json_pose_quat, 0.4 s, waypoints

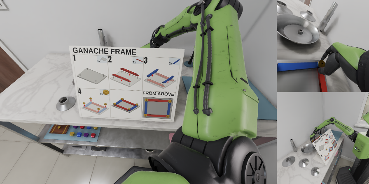R 594 -475 40, 0 0 -100, 98 18 0, 18, tips 13 24 125, 18 70 126, 7 45 69, -10 42 62. Base. Head -38 48. Camera 112 -49 448, 53 -41 -74, -62 -79 0
{"arm": {"position": [0.594, -0.475, 0.040], "rotation": [0.000, -0.639, -0.769, 0.001], "gripper": 0.018, "thumb": [0.013, 0.024, 0.125], "index": [0.018, 0.070, 0.126], "middle": [0.007, 0.045, 0.069], "ring": [-0.010, 0.042, 0.062]}, "base": [0.000, 0.000, 0.000], "head": [-0.663, 0.839]}

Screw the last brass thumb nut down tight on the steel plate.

{"arm": {"rotation": [0.001, -0.638, -0.770, 0.000], "gripper": 0.000, "thumb": [0.003, 0.038, 0.124], "index": [0.028, 0.056, 0.124], "middle": [0.007, 0.045, 0.068]}}
